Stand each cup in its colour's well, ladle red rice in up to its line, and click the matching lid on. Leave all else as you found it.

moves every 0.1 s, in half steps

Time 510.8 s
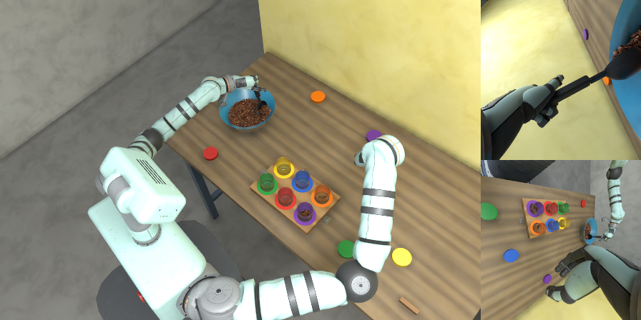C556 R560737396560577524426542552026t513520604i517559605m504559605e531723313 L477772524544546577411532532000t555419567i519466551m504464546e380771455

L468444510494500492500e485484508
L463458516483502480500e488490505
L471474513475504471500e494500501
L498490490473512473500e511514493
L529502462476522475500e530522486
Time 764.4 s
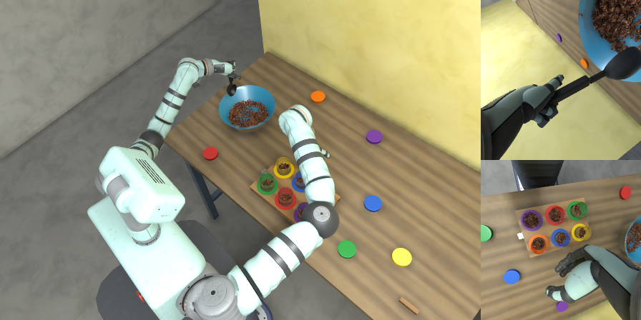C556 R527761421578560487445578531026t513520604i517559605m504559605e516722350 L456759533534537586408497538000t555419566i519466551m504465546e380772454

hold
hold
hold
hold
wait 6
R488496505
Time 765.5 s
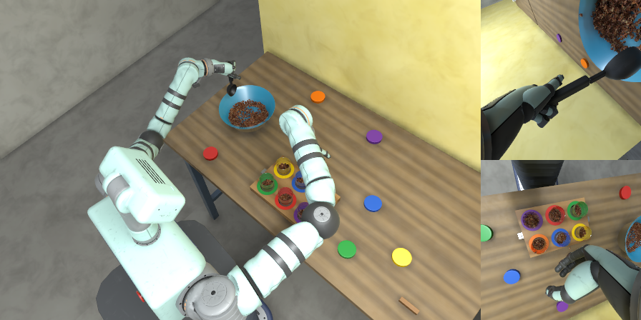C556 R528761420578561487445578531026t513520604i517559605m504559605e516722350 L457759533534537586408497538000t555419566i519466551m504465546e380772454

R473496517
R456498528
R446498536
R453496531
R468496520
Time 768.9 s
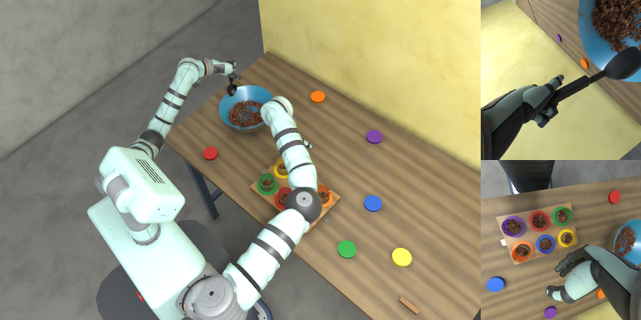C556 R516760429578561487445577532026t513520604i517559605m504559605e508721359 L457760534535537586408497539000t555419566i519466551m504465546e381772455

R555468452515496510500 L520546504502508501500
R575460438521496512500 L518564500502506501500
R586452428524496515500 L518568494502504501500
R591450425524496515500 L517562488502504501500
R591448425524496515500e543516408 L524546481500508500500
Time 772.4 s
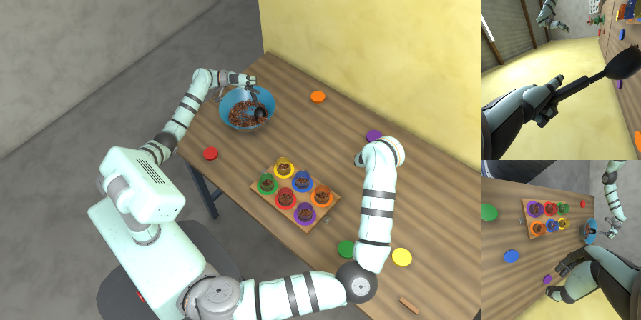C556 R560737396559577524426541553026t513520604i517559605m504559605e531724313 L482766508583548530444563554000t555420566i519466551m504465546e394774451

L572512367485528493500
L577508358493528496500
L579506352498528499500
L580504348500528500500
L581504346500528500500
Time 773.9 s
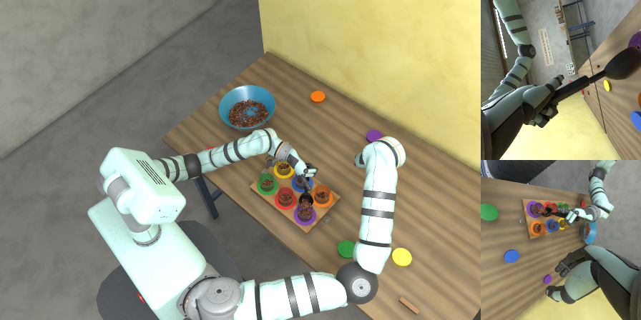C556 R560737395559577524425541553026t513520604i517559605m504559605e531724313 L525768411589545503481530593000t555420566i519466551m504465546e416780433

L491484445546502494500
L491488445546502494500
L491492445546500494500
L489496444546500494500
L488502443546500494500e521490494
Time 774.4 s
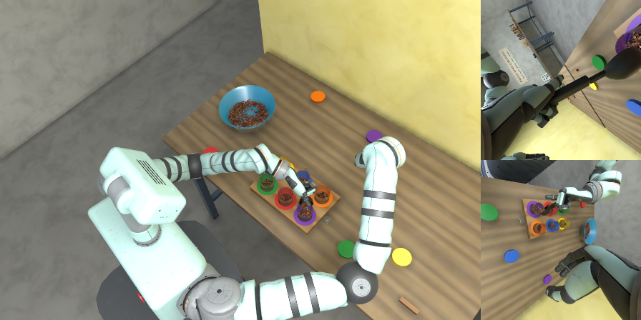C556 R560737395559577524425541553026t513520604i517559605m504559605e531724313 L523765396592534521482488598000t555420566i519466551m504465546e420779432

L489506444546500494500e521486497
L491504451541500495500e524480499
L489498463534500497500e523474506
L485482496521496497500e511478515
L480466533505492497500e494486523
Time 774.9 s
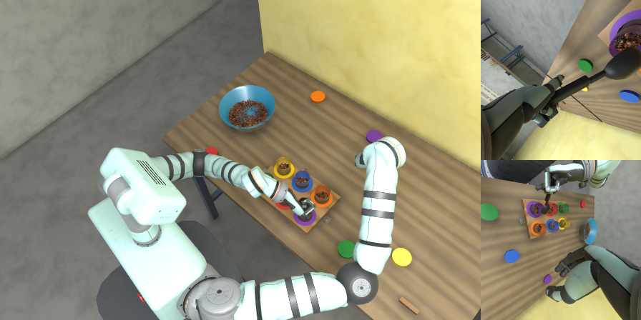C556 R560738395559577524425541553026t513520604i517559605m504559605e531724313 L521765386592520532479456588000t555419566i519466551m504465546e425774432

L467464580494486498500e465496541
L455470619487478497500e438502553
L445480644485472496500e417506556
L439486655485470496500e406506554
L436492658487470494500e401504547
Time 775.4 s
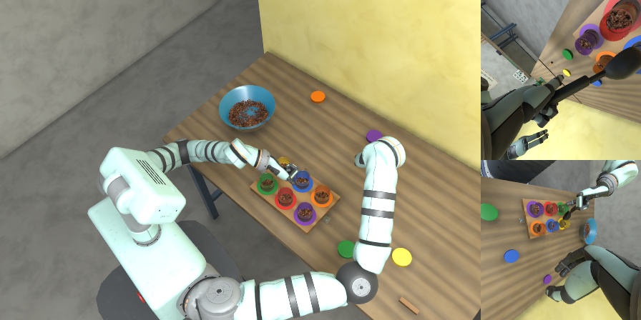C556 R560737395559577524425541553026t513520604i517559605m504559605e531724313 L509759419585522548460466585000t555419566i519466551m504465546e407774446

L436494658487468494500e401500540
L433494658487468494500e405494533
L432496660487468494500e407488527
L431496661487468494500e415484521
L429496660488468495500e425480515
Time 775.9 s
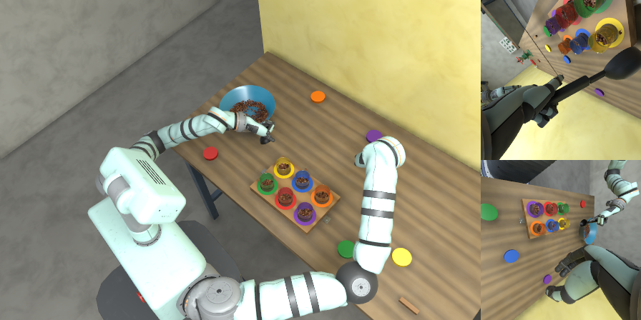C556 R560737395559577524425541553026t513520604i517559605m504559605e532724313 L491758463569525567436479574000t555419566i519466551m504465546e381771455

L426496657488466495500e436478512
L426496657487466494500e447478511
L426498657487468494500e458476509
L425498656488468495500e471474510
L423498652488468495500e484474510
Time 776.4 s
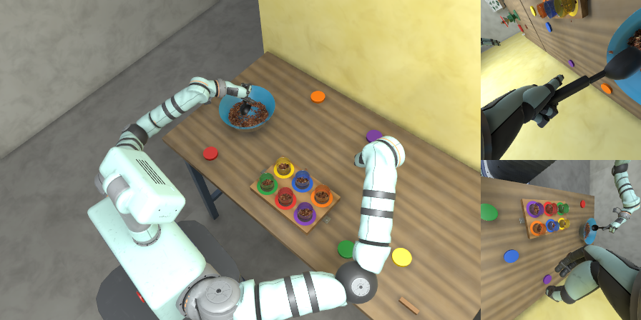C556 R560737395559577524425541553026t513520604i517559605m504559605e531724313 L470758507549532581416490554000t555419566i519466551m504465546e367764458

L428500640488470495500e495478512
L442500610491476495500e507482511
L459500575494482498500
L479498537
L492498509
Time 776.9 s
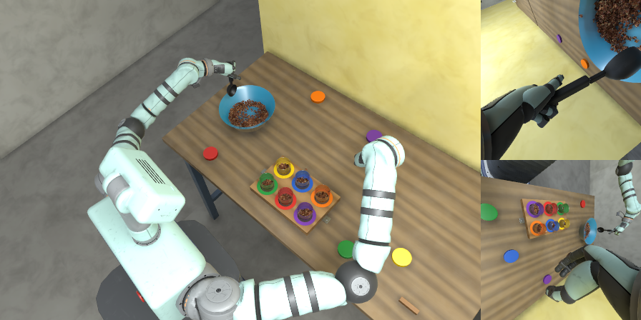C556 R560737396559577524426541553026t513520604i517559605m504559605e531724313 L457759533535537586408497538000t555419566i519466551m504465546e366759460

hold
hold
hold
hold
L500496497
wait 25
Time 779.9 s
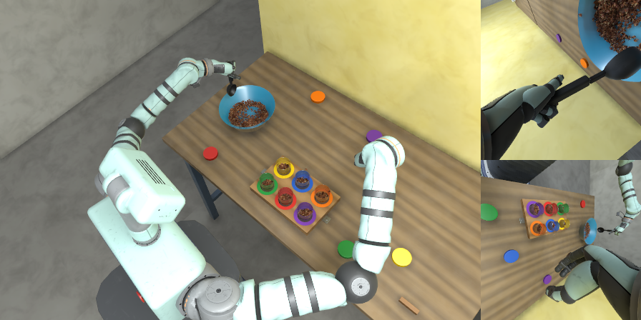C556 R560737396559577524425541553026t513520604i517559605m504559605e531724313 L456759533534537586408496538000t555419566i519466551m504465546e366759460

L503506497500504500500
L504520495500508500500
L504542495502508501500
L505562494502508501500
L509568489502504501500
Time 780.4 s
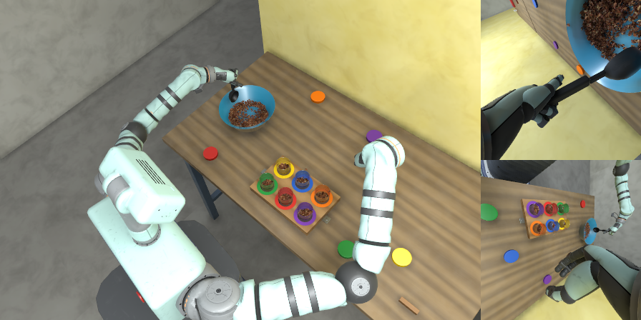C556 R560737396559577524425541553026t513520604i517559605m504559605e531724313 L458770532539537584410496544000t555419566i519466551m504465546e367763459

L511564483
L516550477
L522534471
L527518465500498500500
L529506462498498499500
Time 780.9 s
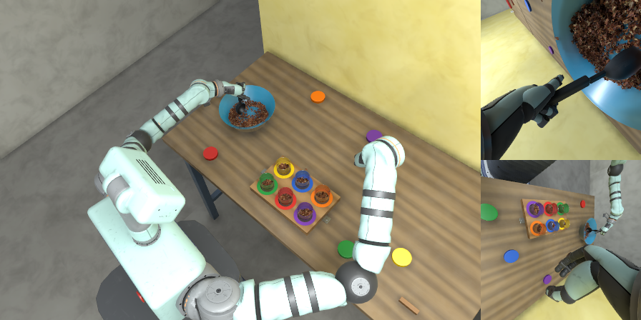C556 R560737396559577524425541553026t513520604i517559605m504559605e531724313 L464782526538537585410495543000t555419566i519466551m504465546e370770455

L532500462497498497500
L532498462497498495500
L527496465495498493500
L524498468492498491500e523526482
L520498473487496487500
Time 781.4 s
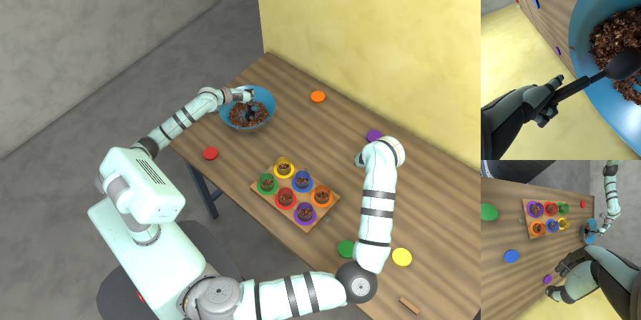C556 R560737395559577524425541553026t513520604i517559605m504559605e531724313 L472782517539539583409504541000t555420566i519466551m504465546e374776451

L512496479484496482500
L501494493481496476500
L492488504477496471500
L492478504481498476500
L498466499489500485500
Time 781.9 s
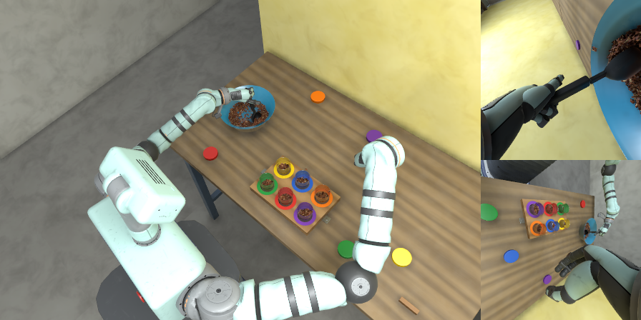C556 R560737396559577524425541553026t513520604i517559605m504559605e532724313 L472779516545544577411529536000t555420566i519466551m504465546e374779449

L510454491502500501500
L520448483514500517500
L523446482524500528500
L520452485529500534500
L516462490526500532500e531478516
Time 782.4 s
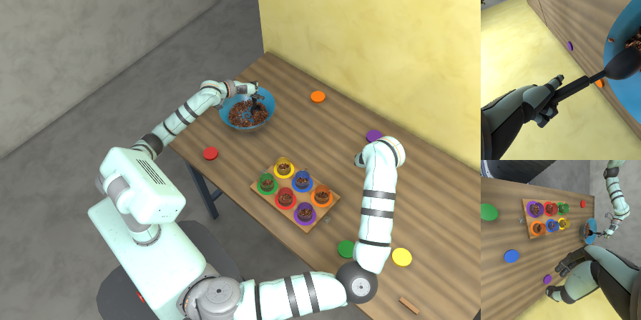C556 R560737395559577524425541553026t513520604i517559605m504559605e532724313 L477767513536539585408503538000t555420566i519466551m504465546e379774453

L509470495518500523500
L497478500505500507500
L483482512492500491500
L468486523478500474500
L457486529470500462500
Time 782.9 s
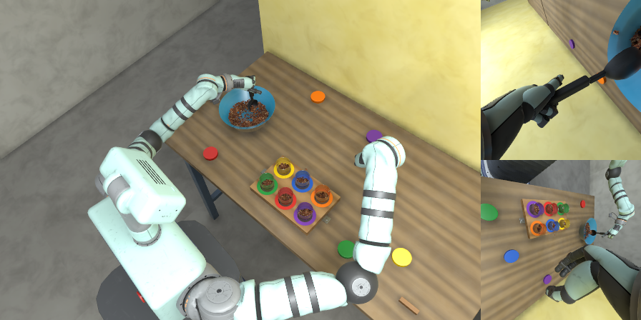C556 R560737395559577524425541553026t513520604i517559605m504559605e531724313 L474763516539541582408511538000t555419566i519466551m504465546e379771455

L452490533465500458500
L456496531463500456500e476510491
L477504512465506458500e494520485
L504512485468512463500e513526482
L540514452472522471500
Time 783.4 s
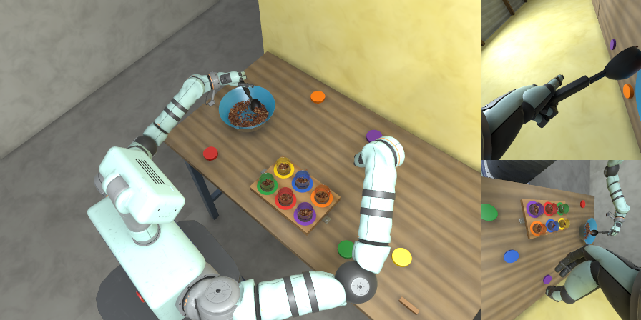C556 R560737396559577524426541553026t513520604i517559605m504559605e531724313 L469764518561548564423555532000t555419566i519466551m504465546e373775452

L568514424477530478500
L589514405482534485500
L600512393486536488500
L605508387492538494500
L609504382495538496500
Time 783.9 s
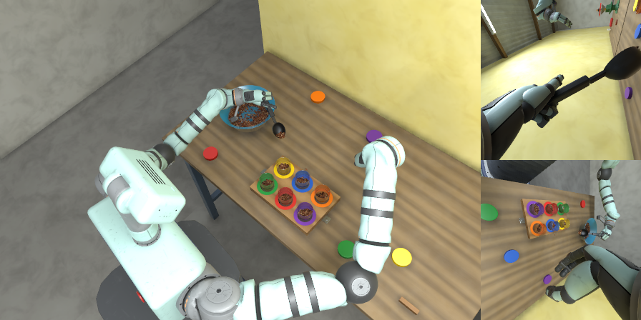C556 R560737395559577524426541553026t513520604i517559605m504559605e531724313 L496769490582546533443568546000t555419566i519466551m504465546e389781446

L610504378498536499500
L611504376500536500500
L609504375500536500500
L608502374502536501500
L598500376506532502500
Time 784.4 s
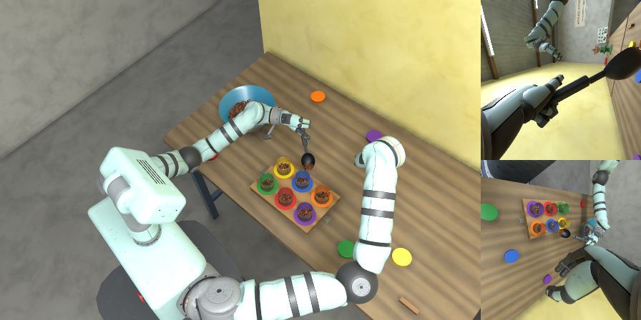C556 R560737395559577524426541553026t513520604i517559605m504559605e531724313 L527770455589546504462568563000t555419566i519466551m504465546e414778438

L584500383512528502500
L558496402524520502500
L531488422538512501500e526482493
L510482438546506502500e503488513
L498482446548502501500e493490518
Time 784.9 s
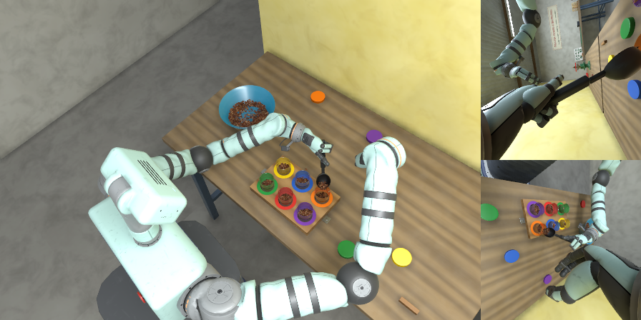C556 R560738395559577524425541553026t513520604i517559605m504559605e532724313 L539769432588546507470544585000t555419566i519466551m504465546e425772434

L495480449547500500500
L495480449547500500500
L497482448547500500500
L498486446544500500500
L496492445544500500500e513486500
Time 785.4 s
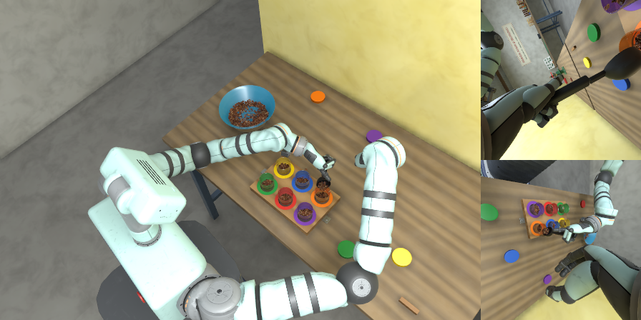C556 R560738395559577524425541553026t513520604i517559605m504559605e532724313 L539765418588539527470503595000t555419566i519466551m504465546e425770437

L496496445547500500500
L496502445547502500500
L496504445544502500500
L497506448543500502500e522488487
L496504455538498501500e522482492
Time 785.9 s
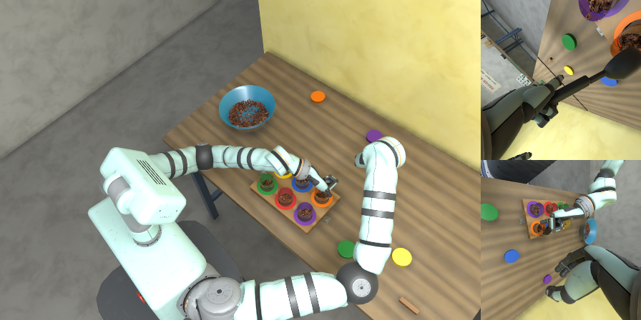C556 R560738395559577524425541553026t513520604i517559605m504559605e532724313 L539767404588524540470463588000t555419566i519466551m504465546e430767433

L489488478527498499500
L481470510511496499500
L464462559497488497500
L445462600487482497500
L429474626484478494500
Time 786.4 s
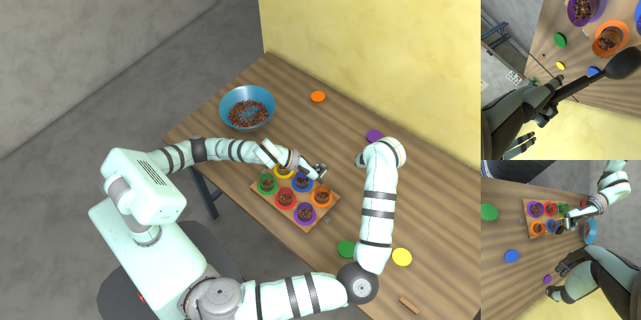C556 R560738395559577524425541553026t513520604i517559605m504559605e531724313 L530759418584521550460461583000t555419566i519466551m504465546e425766440

L420486639485474493500e411520554
L414492644487472494500e406520547
L412492646487472494500e403510544
L412494646487472494500e403502539
L411494644487472494500e405496533
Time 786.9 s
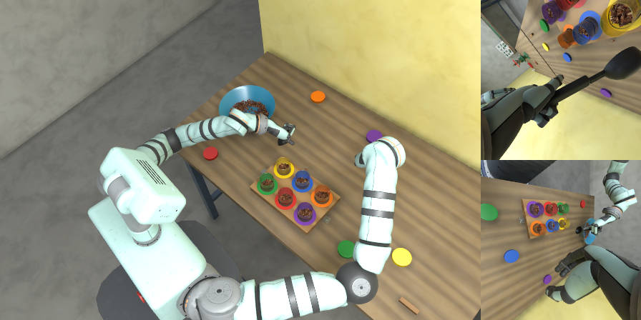C556 R560737395559577524425541553026t513520604i517559605m504559605e532724313 L507758458571525566439474575000t555419566i519466551m504465546e399769453

L409496643488470493500e409492525
L408496645488470493500e414488519
L407496643487472494500e421482517
L406498641487472494500e429478514
L406498641488470495500e440476510
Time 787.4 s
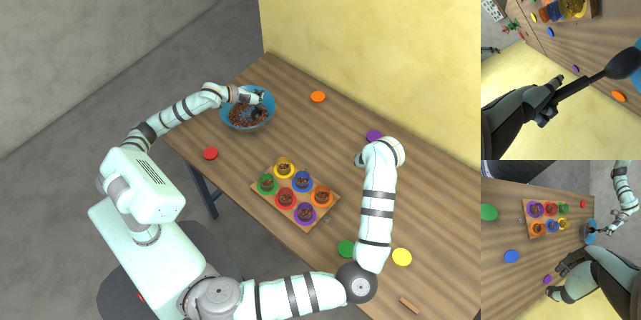C556 R560737395559577524425541553026t513520604i517559605m504559605e532724313 L481758498553530579420487558000t555419566i519466551m504465546e376764459

L406496641488472495500e450474507
L407498633489472494500e462476508
L412500624489474494500e475478505
L432498597491480495500
L452498564494486498500
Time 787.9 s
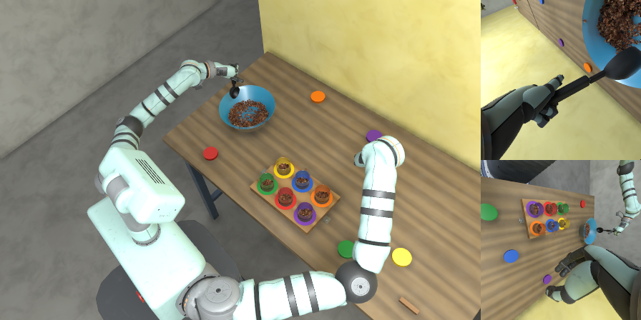C556 R560737396559577524426541553026t513520604i517559605m504559605e531724313 L459759530537536585409496541000t555419566i519466551m504465546e365757461

L474498531497492500500
L494496508500496500500
hold
hold
hold
hold
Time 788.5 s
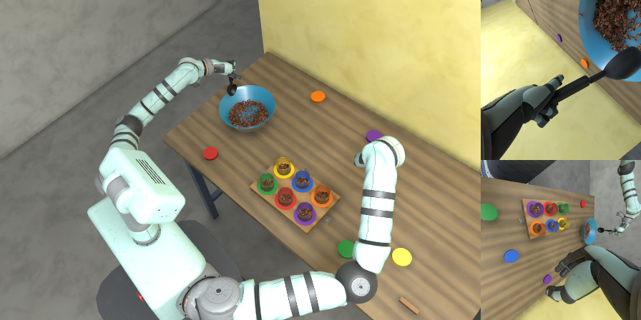C556 R560737396559577524425541553026t513520604i517559605m504559605e531724313 L457759533535537586408497538000t555419566i519466551m504465546e365757461

hold
hold
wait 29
L524498499500508500500
L553502502500516500500
L573514506502520501500
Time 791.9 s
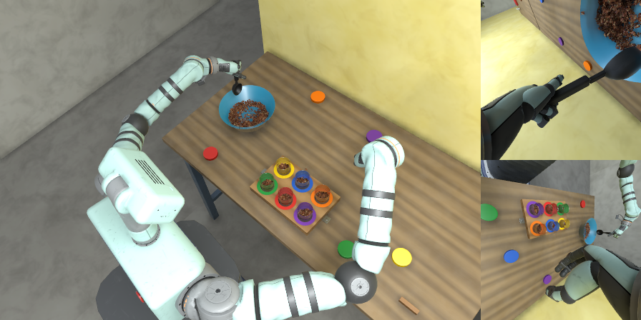C556 R560737395560577524426541553026t513520604i517559605m504559605e531724313 L464760534541537583411496546000t555419566i519466551m504465546e371756462

L581528505502522501500
L562550500502518501500
L536566491502510501500
L517566486502504501500
L513558482500504500500
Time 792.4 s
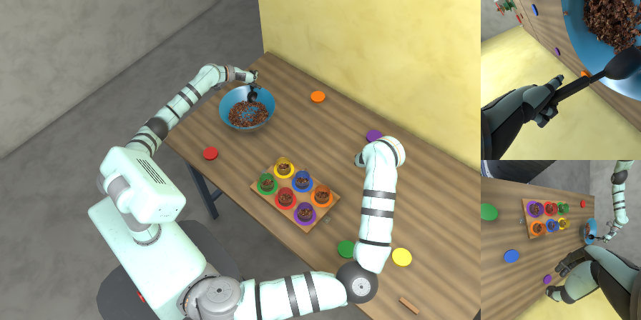C556 R560737395559577524425541553026t513520604i517559605m504559605e531724313 L478776533550536578417495556000t555419566i519466551m504465546e387761460

L519542474500510500500
L525528466500518500500
L529514456500526500500
L527504449498532499500
L518498447494532498500
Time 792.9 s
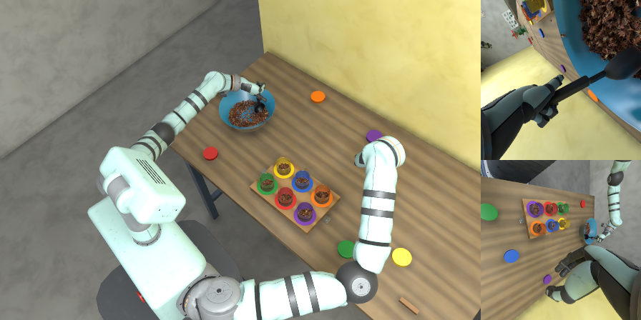C556 R560737395559577524425541553026t513520604i517559605m504559605e531724313 L485782522567537565431496573000t555419566i519466551m504465546e392765457

L509496448493528496500
L495496456491514495500
L480498465487498494500
L465498476482484493500
L457496485479478491500
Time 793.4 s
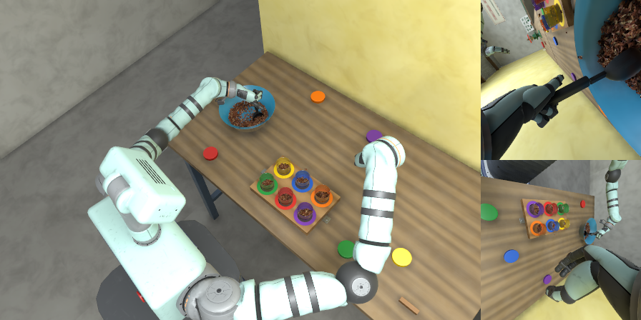C556 R560737395559577524425541553026t513520604i517559605m504559605e531724313 L481782513569540560432508573000t555420566i519466551m504465546e385770455

L460494498473482485500
L470488508470488483500
L484478507475494487500
L496466499485498493500
L506454487502498501500
